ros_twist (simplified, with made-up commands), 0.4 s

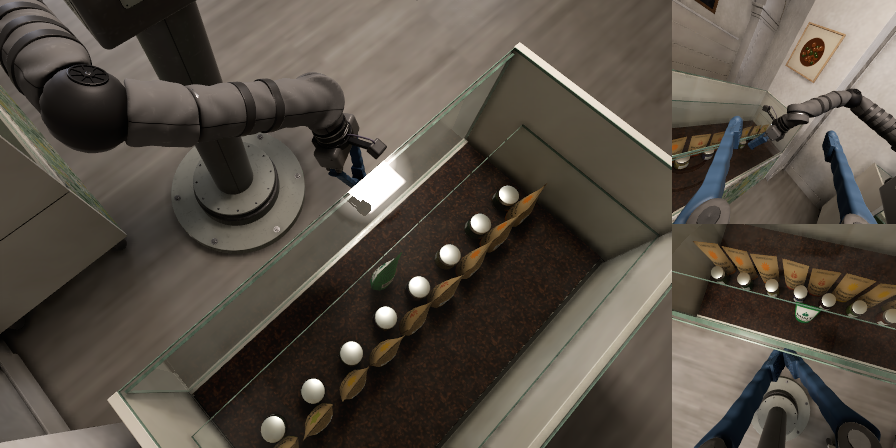R 552 90 348, 32 17 -93, 47 -88 0, 0. L 370 289 620, 63 -77 -7, -71 -61 36, 124. Camera 821 -223 1204, -25 24 -94, 65 76 2

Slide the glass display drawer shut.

right_twist: {linear: {x: -0.097, y: -0.004, z: 0.046}, angular: {x: 0.00, y: -0.01, z: 0.00}}
right_gripper: {position: 0.032}
left_twist: {linear: {x: 0.000, y: 0.000, z: 0.000}, angular: {x: 0.00, y: 0.00, z: 0.00}}
left_gripper: {position: 0.124}
